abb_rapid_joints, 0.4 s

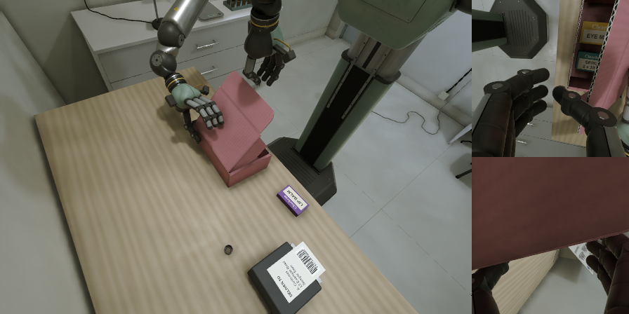R joints 74 36 -106 63 -17 53 35, 637 -93 111, -1 91 -42, -28 40 87, 90, tips 0 -55 145, 23 53 147, 0 53 147, -23 54 147. L joints 119 -4 -117 86 -62 41 -5, 469 -67 247, -19 1 -98, 98 -10 -19, 5, tips 0 12 145, 23 -11 147, 0 -10 147, -23 -11 147. Torso joints 773. Base. Camera 880 279 625, -41 -39 -82, -78 62 10
T_ROB_R: MoveAbsJ [74.5,36.4,-106.2,62.7,-17.0,53.4,34.5], vmax, fine, tool0;
T_ROB_R: g_MoveTo 90.5;
T_ROB_R: Set_thumb [0.0,-55.5,145.1];
T_ROB_R: Set_index [23.0,53.4,146.9];
T_ROB_R: Set_middle [0.0,52.7,147.0];
T_ROB_R: Set_ring [-23.0,53.7,146.5];
T_ROB_L: MoveAbsJ [118.8,-3.9,-117.3,86.4,-62.4,41.1,-5.0], vmax, fine, tool0;
T_ROB_L: g_MoveTo 4.6;
T_ROB_L: Set_thumb [0.0,11.9,144.9];
T_ROB_L: Set_index [23.0,-10.5,146.6];
T_ROB_L: Set_middle [0.0,-10.5,146.9];
T_ROB_L: Set_ring [-23.0,-10.6,146.7];
Set_torso [772.8];
Set_base [0.0,0.0,0.0];

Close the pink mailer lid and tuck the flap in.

T_ROB_R: MoveAbsJ [74.3,36.2,-106.0,62.5,-17.2,53.6,34.9], vmax, fine, tool0;
T_ROB_R: g_MoveTo 90.8;
T_ROB_R: Set_thumb [0.0,-55.8,145.0];
T_ROB_R: Set_index [23.0,53.8,146.9];
T_ROB_R: Set_middle [0.0,53.1,146.9];
T_ROB_R: Set_ring [-23.0,53.7,147.1];
T_ROB_L: MoveAbsJ [116.4,-3.6,-118.1,87.0,-61.7,39.1,-4.6], vmax, fine, tool0;
T_ROB_L: g_MoveTo 4.4;
T_ROB_L: Set_thumb [0.0,12.3,145.0];
T_ROB_L: Set_index [23.0,-10.5,147.0];
T_ROB_L: Set_middle [0.0,-10.4,147.0];
T_ROB_L: Set_ring [-23.0,-10.5,146.8];
Set_base [0.1,-0.1,0.0];
